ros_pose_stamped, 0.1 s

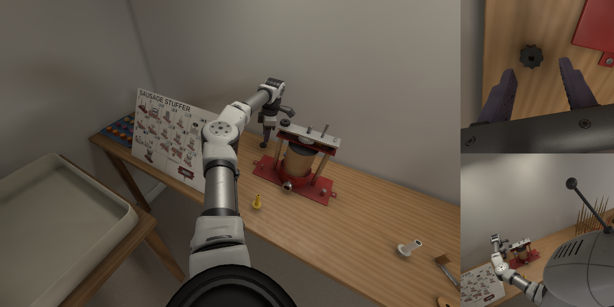R 911 -151 74, -1 0 -100, -100 7 1, 48. Base. Camera 252 1 615, 71 1 -71, 1 -100 0
pose: {position: {x: 0.9107, y: -0.1505, z: 0.0741}, orientation: {x: 0.683, y: -0.730, z: -0.004, w: 0.004}}
gripper: {position: 0.0477}
base: {forward: 0.0000, left: 0.0000, turn_left: 0.000}

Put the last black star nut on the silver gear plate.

pose: {position: {x: 0.9176, y: -0.1494, z: 0.0551}, orientation: {x: 0.708, y: -0.706, z: -0.001, w: 0.001}}
base: {forward: 0.0000, left: -0.0002, turn_left: 0.000}
